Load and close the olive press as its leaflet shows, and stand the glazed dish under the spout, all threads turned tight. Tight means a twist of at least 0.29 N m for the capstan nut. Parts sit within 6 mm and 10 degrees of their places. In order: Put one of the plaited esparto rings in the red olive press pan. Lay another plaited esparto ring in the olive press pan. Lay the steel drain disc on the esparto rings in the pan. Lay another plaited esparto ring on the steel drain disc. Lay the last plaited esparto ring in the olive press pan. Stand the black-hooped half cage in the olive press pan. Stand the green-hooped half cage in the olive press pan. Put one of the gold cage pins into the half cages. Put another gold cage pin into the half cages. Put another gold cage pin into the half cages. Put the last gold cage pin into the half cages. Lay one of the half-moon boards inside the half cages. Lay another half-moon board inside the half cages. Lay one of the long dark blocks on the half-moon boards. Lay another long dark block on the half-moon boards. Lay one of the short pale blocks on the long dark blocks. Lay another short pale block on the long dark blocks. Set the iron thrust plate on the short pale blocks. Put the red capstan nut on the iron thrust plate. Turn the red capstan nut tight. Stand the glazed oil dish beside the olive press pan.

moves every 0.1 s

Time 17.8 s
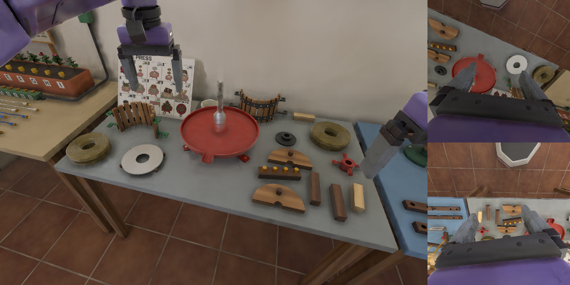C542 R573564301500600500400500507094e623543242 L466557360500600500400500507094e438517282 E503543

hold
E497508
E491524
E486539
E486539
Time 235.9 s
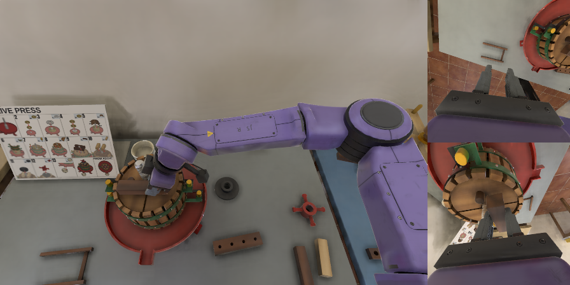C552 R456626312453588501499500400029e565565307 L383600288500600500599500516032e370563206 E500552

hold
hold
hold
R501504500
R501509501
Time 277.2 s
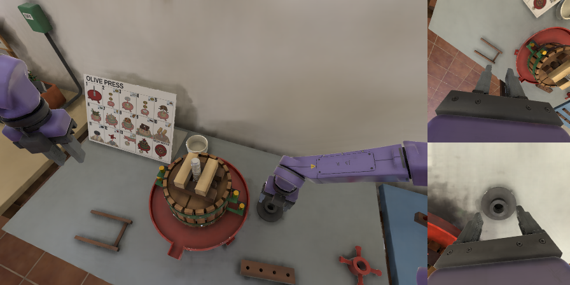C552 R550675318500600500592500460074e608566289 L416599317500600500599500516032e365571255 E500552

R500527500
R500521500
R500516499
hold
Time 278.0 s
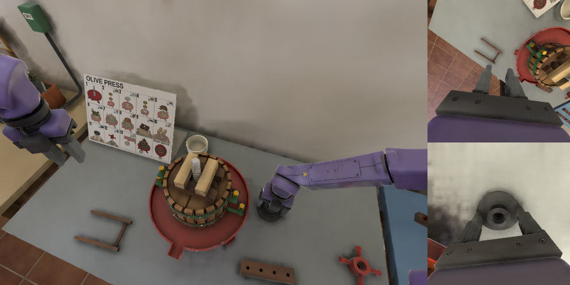C552 R550684318500600500592500460063e605572291 L416599317500600500599500516032e365571255 E500552

R500500500500500500460
R500500500500500500490
R500500500500500500490
R500500500500500500490
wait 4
R500491500
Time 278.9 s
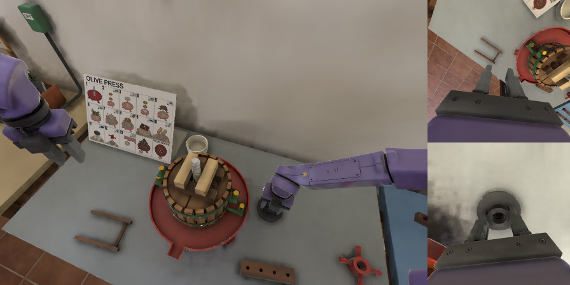C552 R550684318500600500592500460046e605572291 L416599317500600500599500516032e365571255 E500552

R501481500
R504468500
R507459499
R506452499
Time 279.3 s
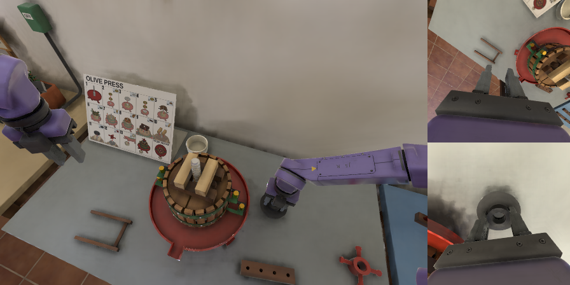C552 R552673318500600500592500460046e609566288 L416599317500600500599500516032e365571255 E500552

R502447499
R494442500
R487438501
R481435501
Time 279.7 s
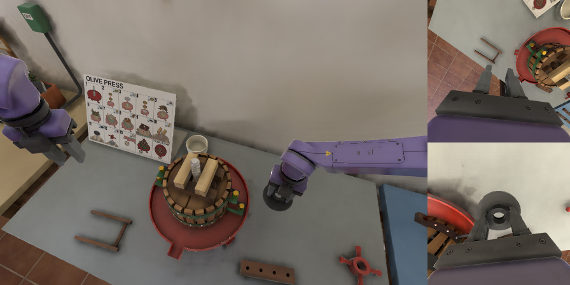C552 R550653318500600500591500460046e612557282 L416599317500600500599500516032e365571255 E500552

R480435501
R480435501500499500500
R480435501
R480435501
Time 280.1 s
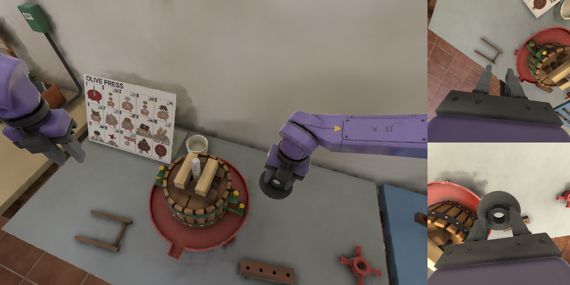C552 R543631318500600500592500460046e611547279 L416599317500600500599500516032e365571255 E500552

R480435501
R479437501
R476441502500499500500
R469450502
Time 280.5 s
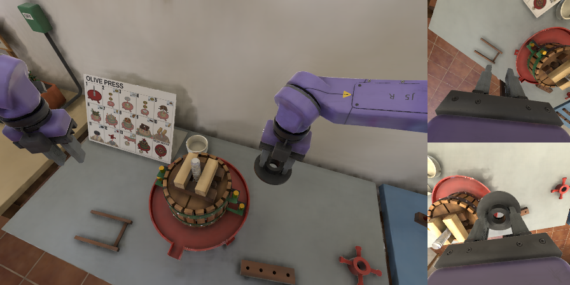C552 R535610319500600500592500461046e607538278 L416599317500600500599500516032e365571255 E500552

R462459503
R452472503500499500500
R445483503
R439492503500498500500
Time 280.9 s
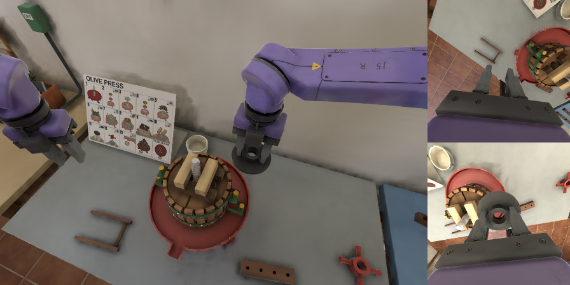C552 R518600320500600500592499462046e595532284 L416599317500600500599500516032e365571255 E500552

R436496503
R434498504
R436499503501499501500
R445502503501499501500
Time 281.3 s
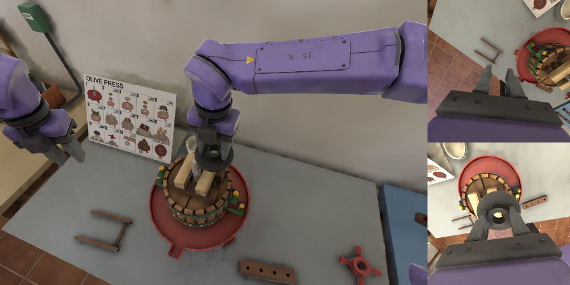C552 R496600322501600500593499463046e575530292 L416599317500600500599500516032e365571255 E500552

R457505502
R474511502500499501500
R487514501
R496512501
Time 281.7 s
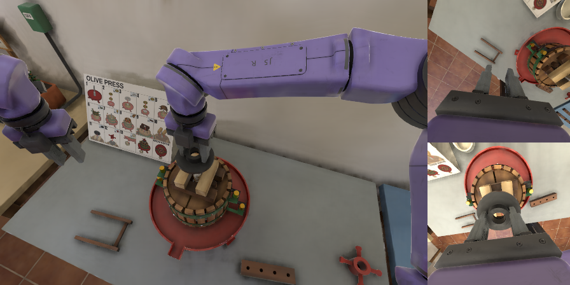C552 R487604322500600500594500465046e565533296 L416600317500600500599500516032e366571255 E500552

hold
hold
hold
hold
